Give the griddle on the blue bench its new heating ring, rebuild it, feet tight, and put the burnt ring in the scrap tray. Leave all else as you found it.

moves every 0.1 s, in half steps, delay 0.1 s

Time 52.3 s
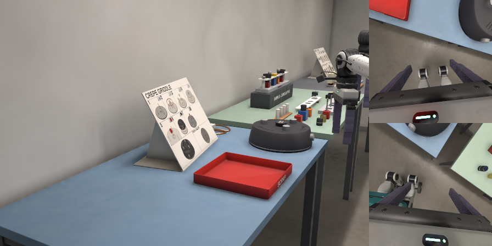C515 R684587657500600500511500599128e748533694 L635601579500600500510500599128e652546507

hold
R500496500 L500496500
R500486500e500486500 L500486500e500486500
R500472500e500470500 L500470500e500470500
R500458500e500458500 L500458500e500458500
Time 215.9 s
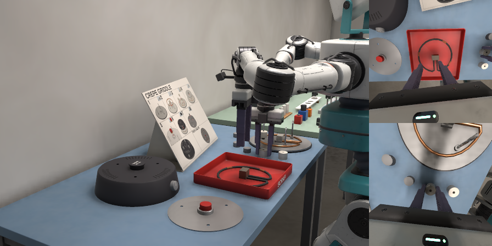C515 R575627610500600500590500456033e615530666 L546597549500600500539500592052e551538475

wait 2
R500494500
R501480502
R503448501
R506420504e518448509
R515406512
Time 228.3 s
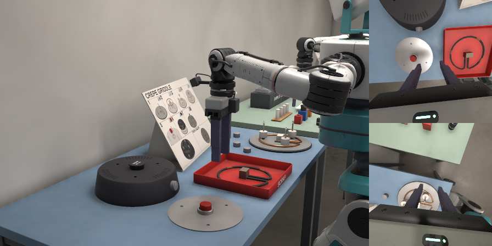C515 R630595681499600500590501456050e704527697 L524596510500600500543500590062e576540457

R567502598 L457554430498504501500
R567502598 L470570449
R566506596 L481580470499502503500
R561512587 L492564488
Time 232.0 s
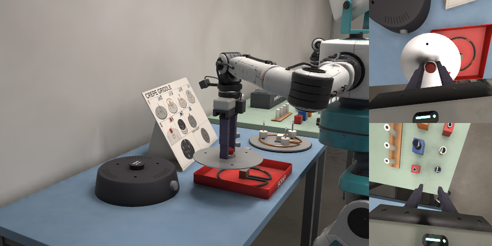C515 R655597716500600500590500456050e724539688 L533599529499600499545501589043e566539463

L556496603
Re502500499 L558498603e421492578
L558500601
L554498602
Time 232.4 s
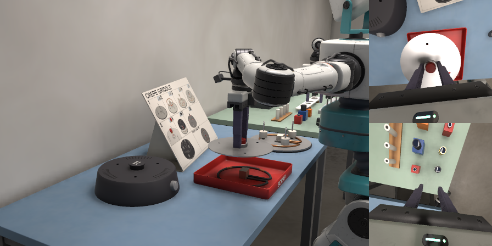C515 R655597716500600500590500456050e724539688 L545598551500600499545501589043e548538477

L556498603
L556498601
L556498601e456488625
L556498601e470484629
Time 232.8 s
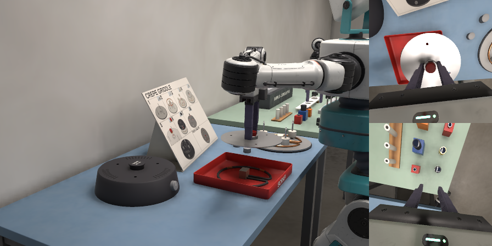C515 R655597716500600500590500456050e724539688 L557598573500600499545501589043e533536503

L556498601
L556498601
L556500601
L556500601
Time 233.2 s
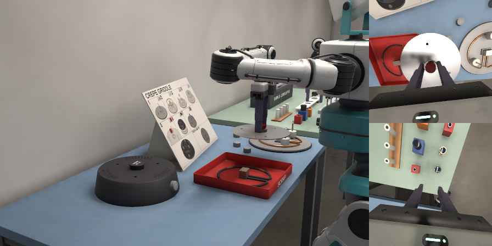C515 R655597716500600500590500456050e724540689 L569598595500600499545501589043e529534532

L554500602
L554498602
L554500602
L554500604e549494595
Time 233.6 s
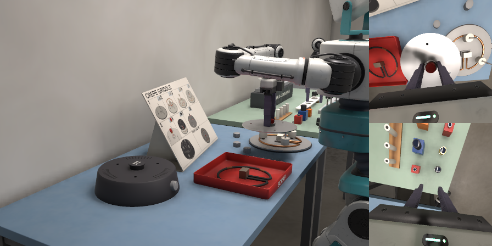C515 R655597716500600500590500456050e724540689 L581598617500600498545501589043e535533558

L554500604e559492592
L554502602
L553506598
L546508592
